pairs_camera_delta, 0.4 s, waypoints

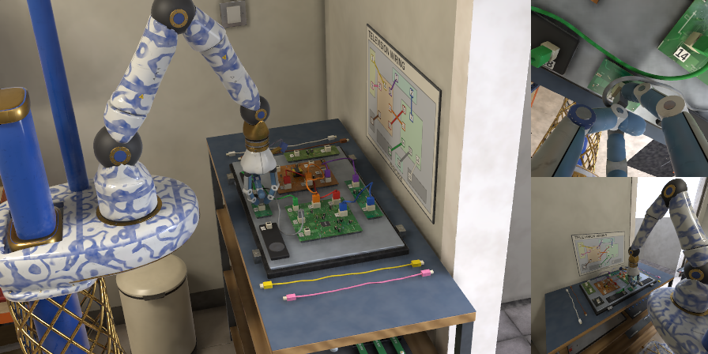R -13 55 1927, 5 87 49, 25 46 -85, 13, tips 0 18 121, 14 3 149, -12 1 148. Base. Camera 1053, -6 -87 -49

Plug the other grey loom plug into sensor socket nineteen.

position x=-1 y=+8 z=+4 rotation rx=-0.3 ry=-2.7 rz=-2.4 grip=-13 thumb thumb_x=+0 thumb_y=-1 thumb_z=+1 index index_x=-14 index_y=-1 index_z=-5 middle middle_x=+13 middle_y=+1 middle_z=-5 | base forward=+0 left=+0 turn_left=+0.0
